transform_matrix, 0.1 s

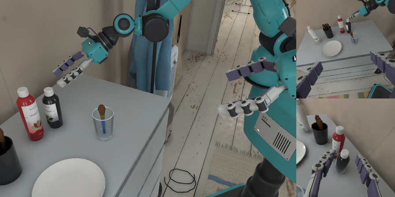R 787 -315 1190, 84 7 -54, 9 -100 0, 56. L 501 94 1337, 57 -58 -58, -69 -72 4, 116. Camera 809 409 1618, -33 -73 -60, -92 38 5
right matrix: 0.535 0.086 0.841 0.787 0.047 -0.996 0.072 -0.315 0.844 0.001 -0.537 1.190; gripper: 0.056
left matrix: 0.442 -0.692 0.570 0.501 -0.382 -0.721 -0.578 0.094 0.811 0.038 -0.583 1.337; gripper: 0.116

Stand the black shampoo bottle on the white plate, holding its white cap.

right matrix: 0.542 0.079 0.837 0.819 0.047 -0.997 0.063 -0.313 0.839 0.005 -0.544 1.163
left matrix: 0.442 -0.693 0.570 0.502 -0.382 -0.720 -0.579 0.094 0.812 0.039 -0.583 1.337
